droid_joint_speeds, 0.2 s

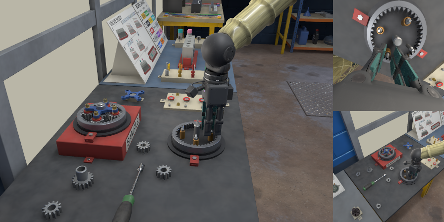R joints 140 48 33 124 -70 -61 30, 601 -264 59, 1 0 -100, 43 -90 0, 22. Torso joints 561. Base. Camera 456 475 509, 32 -82 -47, -93 -36 0

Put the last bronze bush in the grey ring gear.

[0.22, 0.16, -0.02, -0.09, 0.15, -0.25, -0.26, 0.80, -0.004, 0.000, 0.000, 0.00]
